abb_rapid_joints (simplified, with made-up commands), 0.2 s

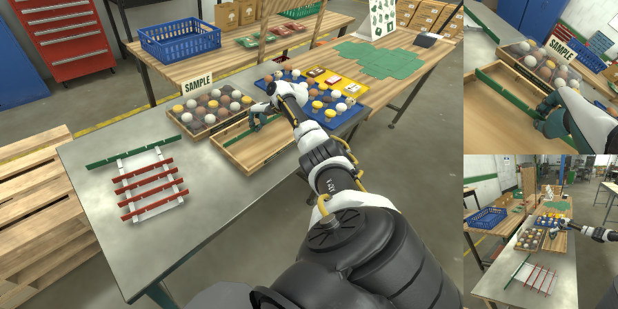R joints 32 50 53 67 -62 -33, 501 -612 879, 6 9 -99, 100 4 6, 1, tips 15 37 124, 23 54 126, 7 52 125, -10 40 64, -21 39 57. Torso joints 369. Base. Head -43 46. Camera 61 -61 1471, 49 -47 -73, -68 -73 1
MoveAbsJ [31.9,50.3,53.4,67.0,-62.1,-33.4], v10, fine, tool0;
g_MoveTo 0.7;
Set_thumb [14.9,37.1,124.3];
Set_index [23.3,53.6,125.7];
Set_middle [6.7,52.1,125.3];
Set_ring [-9.7,40.3,63.5];
Set_little [-21.5,39.2,57.4];
Set_torso [369.2];
Set_base [0.0,0.0,0.0];
Set_head [-43.0,45.9];

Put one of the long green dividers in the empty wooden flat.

MoveAbsJ [32.5,49.6,51.9,66.8,-61.5,-34.5], v40, fine, tool0;
g_MoveTo 0.0;
Set_thumb [14.4,39.7,123.7];
Set_index [23.1,52.5,125.3];
Set_middle [6.6,50.7,124.7];
Set_ring [-9.8,40.4,63.5];
Set_little [-21.2,39.1,57.5];
Set_base [-0.1,0.0,0.0];
Set_head [-42.9,45.8];
